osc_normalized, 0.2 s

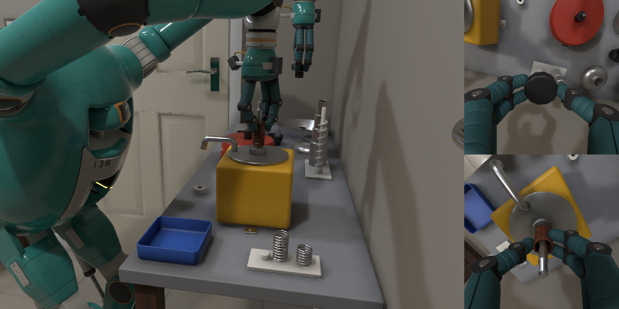R 516 -22 200, 0 -1 -100, 38 92 -1, 17, tips 0 -17 145, 12 17 146, -12 17 147. L 556 239 303, 0 0 -100, -32 95 0, 34, tips 0 26 145, 12 -25 146, -12 -25 146. Camera 690 -731 368, -29 91 -31, 95 31 1

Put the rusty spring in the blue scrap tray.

[0.001, 0.000, 0.139, 0.000, 0.000, 0.000, 0.96, 0.000, 0.007, -0.003, 0.000, 0.000, 0.000, 0.000, -0.006, -0.005, 0.000, 0.000, 0.000, 0.000, 0.000, 0.000, 0.70, 0.000, 0.000, 0.000, 0.000, 0.000, 0.000, 0.000, 0.000, 0.000]
